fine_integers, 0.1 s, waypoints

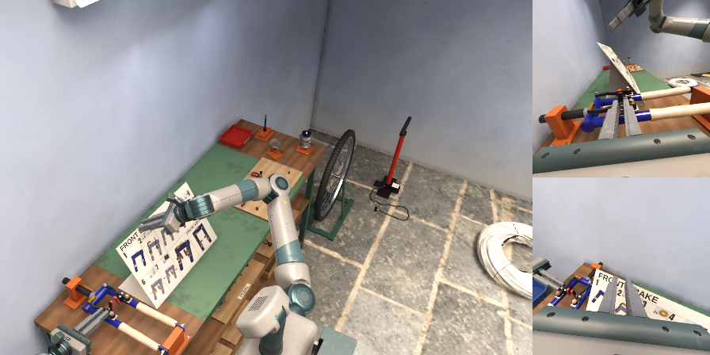R 663 -204 321, 80 24 -56, 29 -96 0, 17. L 664 59 119, -1 -98 -20, -100 1 0, 11. Base. Camera -173 645 1568, 30 -69 -66, -89 -45 6
66262,-20417,32077,-26239,-3947,-14036,1725,66376,5930,11904,13432,-13582,10997,1132,0,0,0

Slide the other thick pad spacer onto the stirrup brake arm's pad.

66251,-20408,32084,-26270,-3855,-14019,1725,66348,5537,11802,13558,-13492,11099,2,-5,-7,2
